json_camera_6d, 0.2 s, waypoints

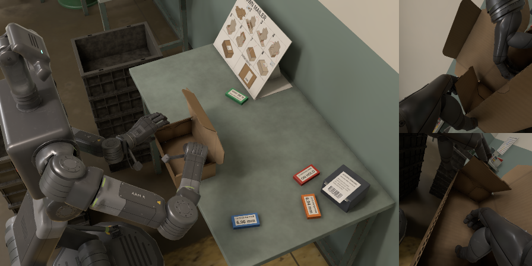R -34 119 1746, 5 65 76, -16 -74 65, 55, tips 15 14 124, 21 85 125, 5 82 125, -12 83 122, -27 86 109. L -153 -10 1760, 40 -4 91, -62 73 30, 71, tips 15 -3 125, 21 -89 126, 4 -89 126, -13 -90 122, -28 -91 109. Base. Camera 1415, -3 -65 -76
{"right": {"position": [-0.034, 0.119, 1.746], "rotation": [-0.986, 0.154, -0.068, -0.161, -0.745, 0.648], "gripper": 0.055, "thumb": [0.015, 0.014, 0.124], "index": [0.021, 0.085, 0.125], "middle": [0.005, 0.082, 0.125], "ring": [-0.012, 0.083, 0.122], "little": [-0.027, 0.086, 0.109]}, "left": {"position": [-0.153, -0.010, 1.760], "rotation": [0.678, 0.683, -0.272, -0.616, 0.729, 0.299], "gripper": 0.071, "thumb": [0.015, -0.003, 0.125], "index": [0.021, -0.089, 0.126], "middle": [0.004, -0.089, 0.126], "ring": [-0.013, -0.090, 0.122], "little": [-0.028, -0.091, 0.109]}, "base": [0.000, 0.000, 0.000]}

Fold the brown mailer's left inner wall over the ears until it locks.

{"right": {"position": [-0.035, 0.127, 1.750], "rotation": [-0.987, 0.145, -0.063, -0.150, -0.736, 0.660], "gripper": 0.056, "thumb": [0.015, 0.012, 0.125], "index": [0.021, 0.082, 0.125], "middle": [0.004, 0.081, 0.125], "ring": [-0.012, 0.083, 0.122], "little": [-0.027, 0.085, 0.109]}, "left": {"position": [-0.147, 0.012, 1.766], "rotation": [0.081, 0.970, -0.230, -0.873, 0.180, 0.453], "gripper": 0.059, "thumb": [0.015, -0.012, 0.125], "index": [0.021, -0.085, 0.125], "middle": [0.004, -0.087, 0.126], "ring": [-0.012, -0.087, 0.122], "little": [-0.028, -0.088, 0.109]}, "base": [0.000, 0.000, 0.000]}
